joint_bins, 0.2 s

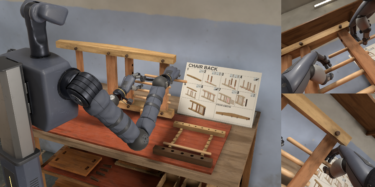R joints 30 19 -15 97 22 -38 5, 706 -174 259, 68 19 -71, 68 19 71, 19, tips 15 30 124, 24 63 125, 6 64 125, -10 41 56, -22 42 51. L joints 52 15 -88 83 -57 -76 113, 657 -7 210, 94 -6 -33, -33 -9 -94, 19, tips 15 -30 124, 24 -64 126, 7 -64 126, -10 -41 57, -22 -41 52. Torso joints 687. Base. Camera -703 -1148 1000, 69 58 -43, 64 -77 -1

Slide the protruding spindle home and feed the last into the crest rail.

128 128 128 128 128 128 128 55 128 127 128 128 129 128 128 128 128 128 127 132 129 127 131 128 128 128 128 128 128 128 55 128 128 128 128 128 128 128 128 128 128 129 130 129 130 131 128 128 128 128
